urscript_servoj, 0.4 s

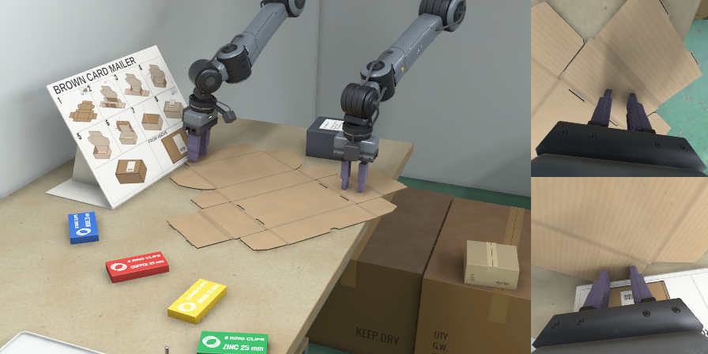R joints 11 -4 11 62 37 -66 48, 437 -345 823, -1 -14 -99, 100 -5 0, 36. L joints 14 -7 -20 53 4 -69 17, 454 75 815, 0 -1 -100, 0 100 -1, 29. Torso joints 658. Base. Camera 1975 459 1517, -85 -34 -40, -38 93 1
servoj([0.1841, -0.0759, 0.1957, 1.0756, 0.6421, -1.1496, 0.8363]) # right
rq_move(157) # right
servoj([0.2422, -0.1223, -0.3477, 0.9322, 0.0669, -1.1970, 0.3025]) # left
rq_move(177) # left
set_torso([0.658])
set_base([0.000, 0.000, 0.0000])

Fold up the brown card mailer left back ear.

servoj([0.1838, -0.0671, 0.2127, 1.0791, 0.6295, -1.1547, 0.8288]) # right
servoj([0.2419, -0.1132, -0.3405, 0.9092, 0.0639, -1.1765, 0.2989]) # left
rq_move(174) # left
set_torso([0.657])
set_base([0.000, 0.000, 0.0002])
